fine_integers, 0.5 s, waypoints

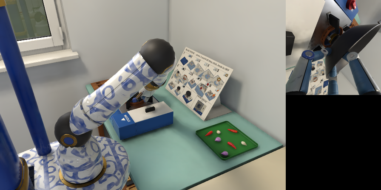R 421 352 165, -2 76 -65, -1 65 76, 0, tips 0 -13 145, 4 1 145, -5 0 144. Base. Camera 55 -609 738, 32 81 -50, 92 -39 -5
42063,35159,16547,319,-28425,-13104,0,0,-1312,14517,435,112,14474,-503,44,14443,0,0,0

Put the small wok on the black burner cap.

42002,35386,14999,286,-28718,-12353,3156,0,1240,12853,-2515,-1493,11699,2597,-1456,11643,2,-8,0
